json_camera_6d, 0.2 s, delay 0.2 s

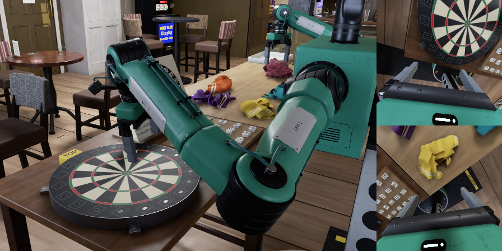R 409 -304 1575, -2 93 36, 86 -17 48, 110. L -104 39 805, 8 85 52, 35 -52 78, 110. Base. Camera 545, 2 -93 -37
{"right": {"position": [0.409, -0.304, 1.575], "rotation": [-0.505, -0.319, 0.802, 0.863, -0.170, 0.475], "gripper": 0.110}, "left": {"position": [-0.104, 0.039, 0.805], "rotation": [-0.934, -0.120, 0.336, 0.348, -0.516, 0.783], "gripper": 0.110}, "base": [0.000, 0.000, 0.000]}

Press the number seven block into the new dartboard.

{"right": {"position": [0.409, -0.304, 1.575], "rotation": [-0.505, -0.319, 0.802, 0.863, -0.170, 0.475], "gripper": 0.110}, "left": {"position": [-0.087, 0.032, 0.830], "rotation": [-0.949, -0.053, 0.310, 0.273, -0.631, 0.726], "gripper": 0.110}, "base": [0.000, 0.000, 0.000]}
